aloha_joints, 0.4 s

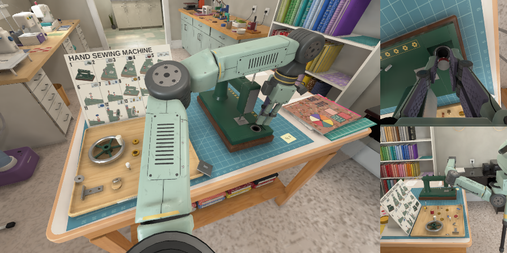R joints 7 111 85 83 71 102 17, 579 -409 110, 4 9 -100, -95 33 0, 20. Torso joints 615. Base. Head -17 43. Camera 235 -25 480, 70 -22 -68, -30 -96 0
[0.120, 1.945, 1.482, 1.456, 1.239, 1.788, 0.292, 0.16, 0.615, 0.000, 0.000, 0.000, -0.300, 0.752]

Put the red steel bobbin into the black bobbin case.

[0.111, 1.942, 1.480, 1.467, 1.241, 1.774, 0.293, 0.15, 0.616, 0.000, 0.000, 0.000, -0.300, 0.752]
